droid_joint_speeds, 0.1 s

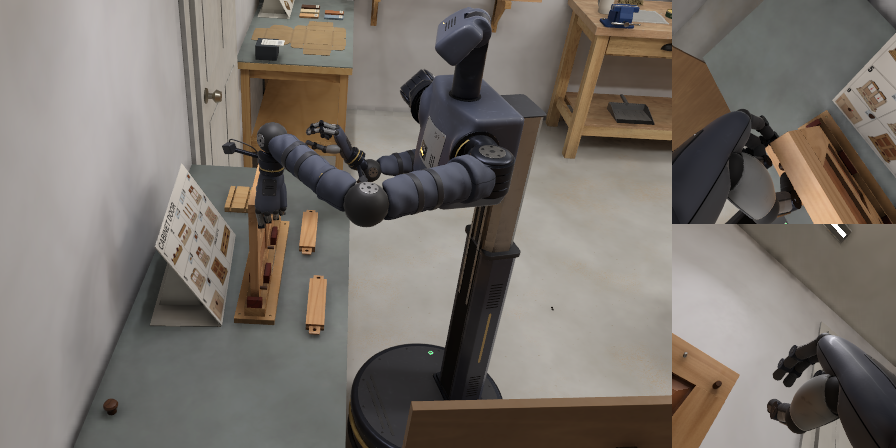R joints -43 19 8 126 39 50 -26, 365 -351 328, 96 -26 5, -4 2 100, 22, tips 15 29 124, 24 65 125, 6 65 125, -10 40 66, -22 39 60. L joints 90 19 -84 83 83 -100 140, 562 37 322, -9 -49 -87, -21 -84 50, 12, tips 17 -28 107, 18 -66 108, 7 -43 70, -10 -42 61, -22 -40 55. Torso joints 791. Base. Camera 759 1440 1268, -22 -80 -56, -97 23 5

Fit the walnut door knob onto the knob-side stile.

[0.00, 0.00, 0.00, 0.00, 0.00, 0.00, 0.00, 0.77, 0.000, 0.000, 0.000, 0.000, 0.000, 0.000, 0.000, 0.000, 0.000, 0.000, 0.000, 0.000, 0.000, 0.000, 0.000, 0.00, 0.00, 0.00, 0.00, 0.00, 0.00, 0.00, 0.88, 0.000, 0.000, 0.000, 0.000, 0.000, 0.000, 0.000, 0.000, 0.000, 0.000, 0.000, 0.000, 0.000, 0.000, 0.000, 0.000, 0.000, 0.000, 0.00]
